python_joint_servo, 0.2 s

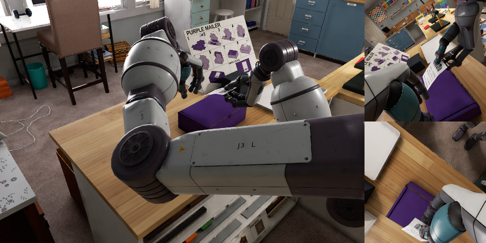R joints 29 -20 -8 126 -21 -107 173, 655 -87 166, 94 4 -34, -34 -1 -94, 0, tips 21 49 152, 29 64 153, 6 65 153. L joints 79 30 -57 85 89 -77 -40, 742 28 172, 1 0 -100, -8 100 0, 30, tips 21 -32 153, 30 -83 155, 6 -83 154. Torso joints 531. Base. Camera 105 647 652, 61 -56 -57, -68 -74 0
right.servo_j([0.502, -0.354, -0.134, 2.192, -0.369, -1.863, 3.011])
right.gripper.move(0.000)
right.move_thumb(0.021, 0.049, 0.152)
right.move_index(0.029, 0.064, 0.153)
right.move_middle(0.006, 0.065, 0.153)
left.servo_j([1.375, 0.528, -0.998, 1.491, 1.545, -1.335, -0.699])
left.gripper.move(0.030)
left.move_thumb(0.021, -0.032, 0.153)
left.move_index(0.030, -0.083, 0.155)
left.move_middle(0.006, -0.083, 0.154)
torso.move(0.531)
base.move(0.000, 0.000, 0.000)

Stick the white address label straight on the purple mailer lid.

right.servo_j([0.498, -0.350, -0.121, 2.175, -0.357, -1.840, 3.010])
right.move_thumb(0.023, 0.068, 0.145)
right.move_index(0.029, 0.052, 0.148)
right.move_middle(0.007, 0.059, 0.150)
left.servo_j([1.374, 0.500, -1.008, 1.479, 1.527, -1.326, -0.687])
left.move_thumb(0.022, -0.032, 0.153)
left.move_middle(0.006, -0.083, 0.155)
